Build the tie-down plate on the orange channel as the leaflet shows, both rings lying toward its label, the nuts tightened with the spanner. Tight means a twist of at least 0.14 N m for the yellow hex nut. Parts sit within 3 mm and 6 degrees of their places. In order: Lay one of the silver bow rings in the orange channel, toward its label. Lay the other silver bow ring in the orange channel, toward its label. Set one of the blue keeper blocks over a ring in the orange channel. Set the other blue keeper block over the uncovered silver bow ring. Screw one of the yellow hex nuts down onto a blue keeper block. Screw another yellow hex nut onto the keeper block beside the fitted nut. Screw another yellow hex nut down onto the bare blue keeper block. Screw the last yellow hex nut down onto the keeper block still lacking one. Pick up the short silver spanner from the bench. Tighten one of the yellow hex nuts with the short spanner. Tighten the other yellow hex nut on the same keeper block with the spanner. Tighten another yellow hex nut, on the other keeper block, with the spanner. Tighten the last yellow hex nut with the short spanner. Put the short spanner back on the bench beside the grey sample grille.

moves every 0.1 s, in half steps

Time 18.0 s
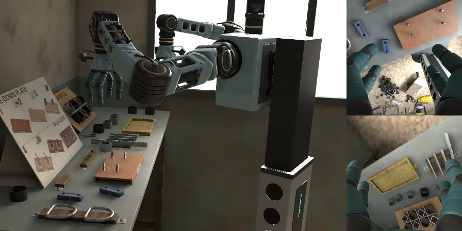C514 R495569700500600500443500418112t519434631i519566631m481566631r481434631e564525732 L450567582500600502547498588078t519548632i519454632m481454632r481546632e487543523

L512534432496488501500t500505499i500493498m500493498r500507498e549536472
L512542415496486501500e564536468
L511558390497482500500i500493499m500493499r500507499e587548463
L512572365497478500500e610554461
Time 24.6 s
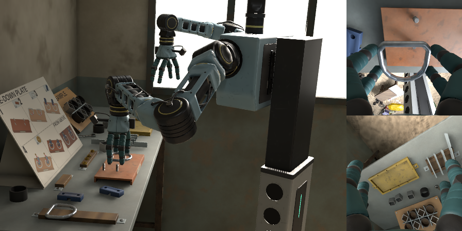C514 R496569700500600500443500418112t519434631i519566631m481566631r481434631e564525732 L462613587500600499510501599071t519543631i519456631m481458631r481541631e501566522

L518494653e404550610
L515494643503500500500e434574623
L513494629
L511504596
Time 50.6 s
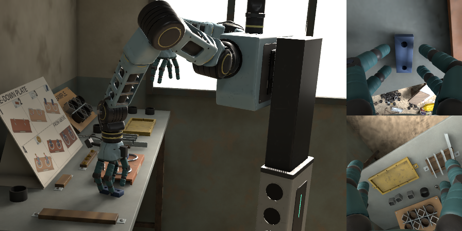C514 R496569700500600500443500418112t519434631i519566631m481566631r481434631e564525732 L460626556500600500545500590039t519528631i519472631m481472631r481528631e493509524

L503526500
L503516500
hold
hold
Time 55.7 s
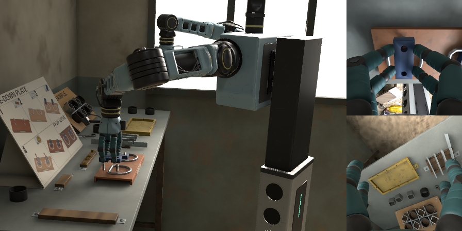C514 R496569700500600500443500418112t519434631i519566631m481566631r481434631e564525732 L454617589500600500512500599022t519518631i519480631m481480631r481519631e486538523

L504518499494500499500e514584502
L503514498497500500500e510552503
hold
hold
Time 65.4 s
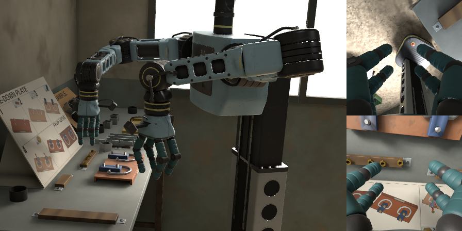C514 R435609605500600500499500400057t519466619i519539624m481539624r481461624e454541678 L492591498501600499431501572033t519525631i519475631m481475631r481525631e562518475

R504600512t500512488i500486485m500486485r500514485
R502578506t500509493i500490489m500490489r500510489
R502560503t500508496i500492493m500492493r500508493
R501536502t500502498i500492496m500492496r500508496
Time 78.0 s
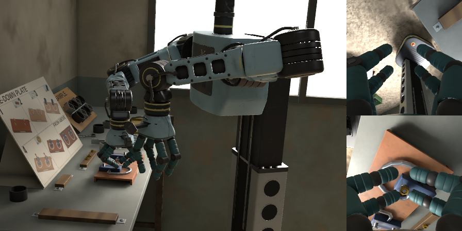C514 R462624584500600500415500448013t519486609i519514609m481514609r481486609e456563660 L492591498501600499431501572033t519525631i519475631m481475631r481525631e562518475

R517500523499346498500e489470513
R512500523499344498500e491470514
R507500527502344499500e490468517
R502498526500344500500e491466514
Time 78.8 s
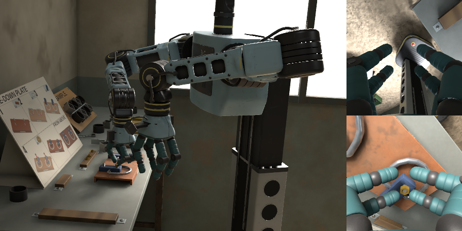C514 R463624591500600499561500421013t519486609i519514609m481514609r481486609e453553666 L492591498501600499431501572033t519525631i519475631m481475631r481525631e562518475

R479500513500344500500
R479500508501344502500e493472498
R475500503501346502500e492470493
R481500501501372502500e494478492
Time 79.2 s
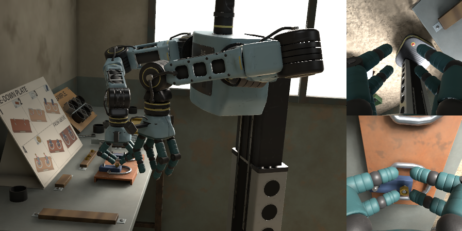C514 R459624593500600500600500509013t519486609i519514609m481514609r481486609e452548666 L492591498501600499431501572033t519525631i519475631m481475631r481525631e562518475

R490500500500418500500e496484491
R496498501e498492497
hold
hold
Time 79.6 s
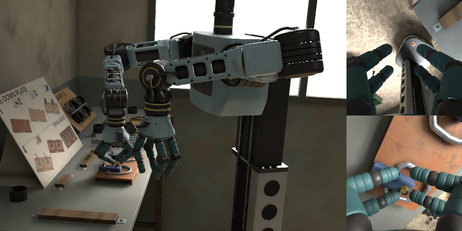C514 R458624592500600500590500543013t519486609i519514609m481514609r481486609e452546665 L492591498501600499431501572033t519525631i519475631m481475631r481525631e562518475

hold
R504500502500510500500t500505500i500496500m500495500r500505500
R505500504500526500500
R512500503500564500500i500496500m500495500
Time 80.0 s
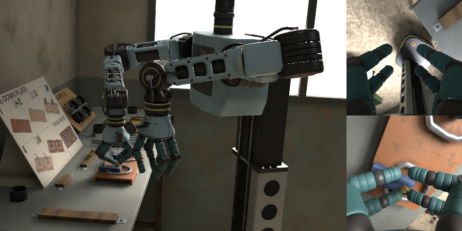C514 R458624592500600500593500536006t519490609i519511609m481511609r481490609e452546665 L492591498501600499431501572033t519525631i519475631m481475631r481525631e562518475

R518500504498600501500t500505500i500496500m500495500r500505500
R522500503500626500500t500505500i500496500m500500499r500500501
R523500501500636500500i500496501m500501500r500499500
R522500496500640500500t500503500i500496500r500499499e505524494
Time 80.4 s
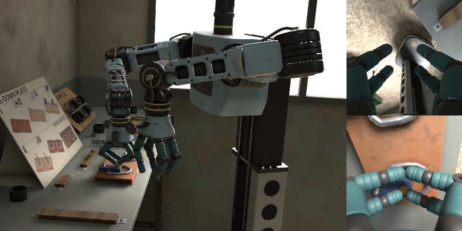C514 R461624592500600500597500477000t519494609i519508609m481510609r481490610e453550666 L492591498501600499431501572033t519525631i519475631m481475631r481525631e562518475

R521500492500642500500t500500499i500499499m500497499r500503498e504522492
R518500487500642500500t500501499i500498498m500495498r500505498
R515500484500642500500
R510500480500642500500
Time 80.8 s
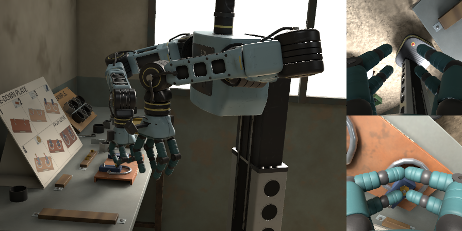C514 R464624590500600500541500409000t519494609i519507609m481510609r481490610e453554664 L492591498501600499431501572033t519525631i519475631m481475631r481525631e562518475

R506500481500642500500
R500500480497642500500e508528484
R496502481497642500500e508526487
R491502482498642501500
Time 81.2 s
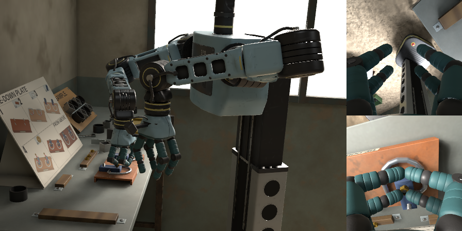C514 R464624586500600500461500408000t519494609i519507609m481510610r481490610e455559662 L492591498501600499431501572033t519525631i519475631m481475631r481525631e562518475

R488502484500640500500
R485500486500640500500
R483500490498640501500
R481502494498642501500e512524499
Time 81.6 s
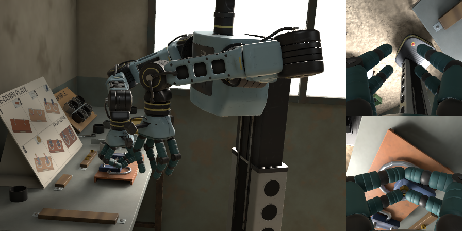C514 R462624584500600501407500464000t519494609i519507609m481510610r481490610e457564660 L492591498501600499431501572033t519525631i519475631m481475631r481525631e562518475

R480502500498642501500
R478500504498642501500
R479500508498642501500
R482500513498642501500
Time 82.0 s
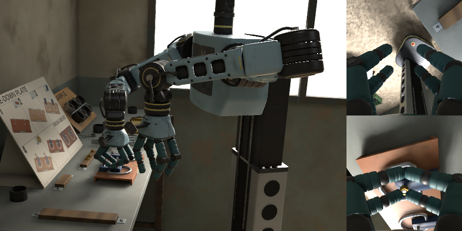C514 R458624584500600500406500535000t519494609i519507609m481510610r481490610e459568660 L492591498501600499431501572033t519525631i519475631m481475631r481525631e562518475

R483502515498634501500e514522512
R489502513500596500500
hold
hold
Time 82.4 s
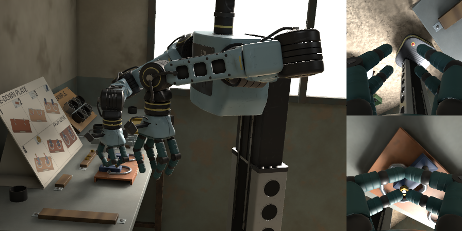C514 R456625585501600500444501583000t519494609i519507609m481510610r481490610e461571662 L492591498501600499431501572033t519525631i519475631m481475631r481525631e562518475

R500500503501504502500
hold
hold
hold
R501500502498490501500t500500499i500499499m500497498r500503498
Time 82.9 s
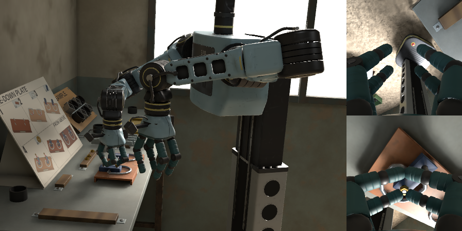C514 R456624585500600500445500583000t519494609i519507609m481510610r481490610e461571662 L492591498501600499431501572033t519525631i519475631m481475631r481525631e562518475

R504500499498474501500t500497500i500502500m500500499r500500499
R509500496500432500500t500493500i500506500m500504499r500497499
R516500491500392500500t500492500i500507500m500505499r500495499
R520498490500362500500
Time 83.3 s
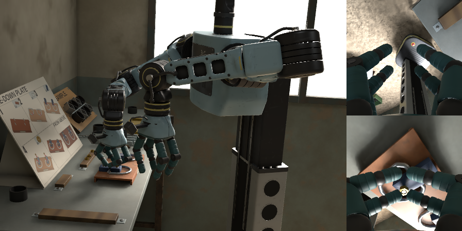C514 R457625585500600500428500569004t519490609i519510609m481511609r481489609e460570661 L492591498501600499431501572033t519525631i519475631m481475631r481525631e562518475

R525498494500350500500r500497500e483470490
R526498498500344500500m500501500e482466496
R525498504499344498500e483466500
R523498511499344498500e485468503
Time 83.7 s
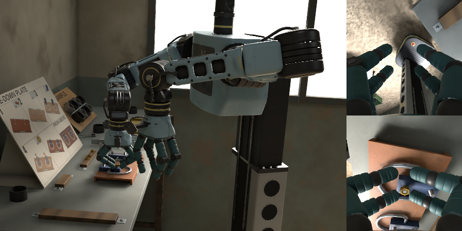C514 R461625583499600500402499479013t519485609i519515609m481514609r481485609e457565660 L492591498501600499431501572033t519525631i519475631m481475631r481525631e562518475

R522500516502344499500e488470507
R520500520500344500500e489470508
R517500523502346499500e489470513
R509498526502346499500e489468515
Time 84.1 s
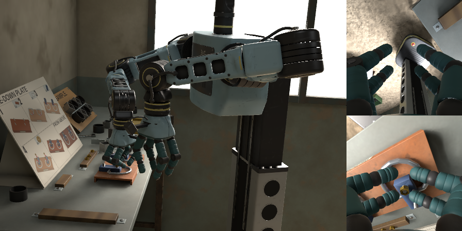C514 R464625586499600500445499416013t519485609i519515609m481514609r481485609e455560662 L492591498501600499431501572033t519525631i519475631m481475631r481525631e562518475

R505498526500344500500e492468516
R499500526500344500500e492468516
R493500525500344500500e493470515
R489500523502344499500e492468513
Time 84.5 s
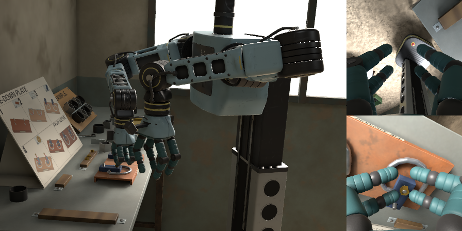C514 R464625590500600499542500409013t519485609i519515609m481514609r481485609e454554665 L492591498501600499431501572033t519525631i519475631m481475631r481525631e562518475

R485498521502344499500e493468510
R481498514500344500500e494468505
R478498511500344500500
R476500505501346502500
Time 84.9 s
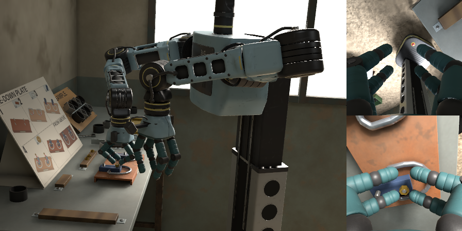C514 R462625592500600500594500465013t519485609i519515609m481514609r481485609e452549666 L492591498501600499431501572033t519525631i519475631m481475631r481525631e562518475

R477500502501354502500
R484500499500394500500
R493500500500442500500
hold
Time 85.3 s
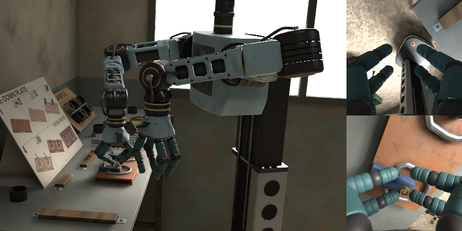C514 R458625592500600500591499541013t519485609i519515609m481514609r481485609e452547665 L492591498501600499431501572033t519525631i519475631m481475631r481525631e562518475

R501500502498494501500
hold
hold
hold
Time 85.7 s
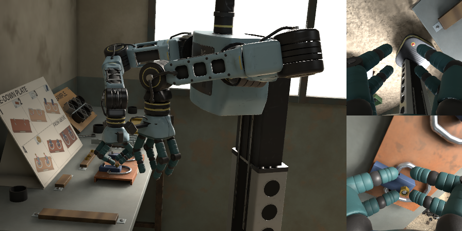C514 R458625592500600500590500544013t519485609i519515609m481514609r481485609e452547665 L492591498501600499431501572033t519525631i519475631m481475631r481525631e562518475

R502498503500510500500t500505500i500495500m500495500r500505500
R506498505500526500500
R512498506500568500500r500505500e501504504
R519498506500608500500t500505500i500495500m500495500r500505500
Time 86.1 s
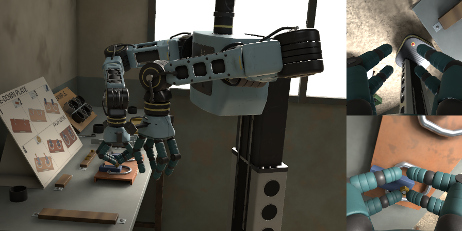C514 R459625593500600500597500523004t519490609i519510609m481510609r481490609e452547666 L492591498501600499431501572033t519525631i519475631m481475631r481525631e562518475

R524500502500638500500t500505500i500495500m500495500r500500501
R525500497500650500500i500495500m500501500r500499500
R522500493500654500500t500499500i500500499m500499499r500502499
R519500489500656500500t500500499i500499498m500497497r500504497e506528491
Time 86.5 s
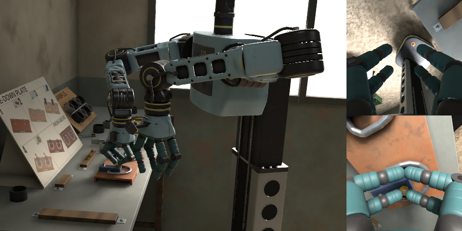C514 R463625592500600500581500442000t519493609i519507609m481510610r481490610e453551666 L492591498501600499431501572033t519525631i519475631m481475631r481525631e562518475

R515500484499656498500m500496498r500504498e506528488
R513500481499656498500t500502498i500497497m500494496r500506496e505526484
R507500480499656498500t500503498i500495497m500492495r500508495
R502502479500656500500t500502499i500497498m500494496r500506496
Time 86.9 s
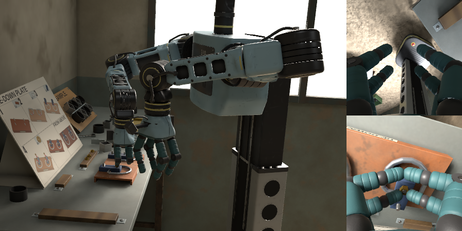C514 R465625588500600500505500400000t519494608i519506607m481510610r481490610e454556663 L492591498501600499431501572033t519525631i519475631m481475631r481525631e562518475

R496502478500656500500t500500501i500499500m500496497r500504497
R490502480498656501500i500500501
R485500483498656501500i500500499r500504498
R483500487498656501500t500500499i500500499e511528492
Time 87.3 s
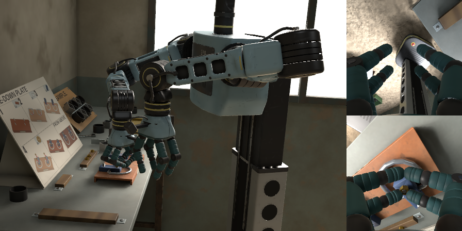C514 R463625585500600500425500434000t519493609i519507608m481510610r481490610e456562661 L492591498501600499431501572033t519525631i519475631m481475631r481525631e562518475

R480500493498656501500e511526495
R478500497498656501500e512524499
R477500502498656501500t500502499i500497498m500494496r500506496e514528502
R478500507498656501500t500503498i500495497m500492495r500508494e516528505
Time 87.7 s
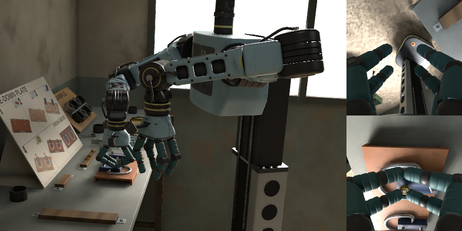C514 R459625584500600500402500518000t519493608i519507607m481510610r481490610e458566660 L492591498501600499431501572033t519525631i519475631m481475631r481525631e562518475

R478500511498656501500e517530510
R482500516498646501500t500499500i500500501m500496498r500504497e518528511
R488500514500606500500i500500501e512520509
hold
